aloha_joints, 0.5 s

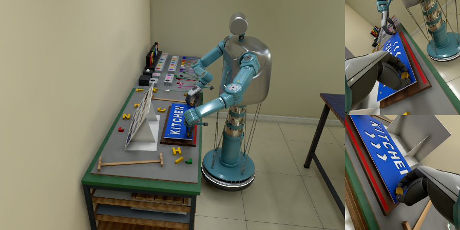R joints 56 5 -87 107 14 -92 77, 377 83 896, 2 1 -100, 96 27 2, 18, tips 11 29 124, 24 62 125, 5 61 124. L joints 66 58 -74 44 123 -87 -114, 450 468 896, 1 -4 -100, 3 100 -4, 18, tips 16 -30 124, 25 -63 124, 6 -64 124. Torso joints 352. Base. Camera 687 1811 1820, -8 -86 -50, -100 8 2
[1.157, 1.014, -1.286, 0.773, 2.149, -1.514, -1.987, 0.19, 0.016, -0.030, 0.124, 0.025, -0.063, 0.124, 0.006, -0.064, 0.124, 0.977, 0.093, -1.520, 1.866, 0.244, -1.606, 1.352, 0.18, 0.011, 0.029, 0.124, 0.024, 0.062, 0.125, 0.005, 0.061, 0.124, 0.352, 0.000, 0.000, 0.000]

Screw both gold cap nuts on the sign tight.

[1.212, 0.920, -1.311, 0.627, 2.082, -1.653, -2.144, 0.03, 0.018, -0.059, 0.112, 0.022, -0.050, 0.120, 0.005, -0.051, 0.118, 1.121, -0.222, -1.645, 1.502, 0.504, -2.017, 2.186, 0.03, 0.021, 0.055, 0.114, 0.021, 0.052, 0.121, 0.005, 0.053, 0.120, 0.351, 0.000, 0.000, 0.000]
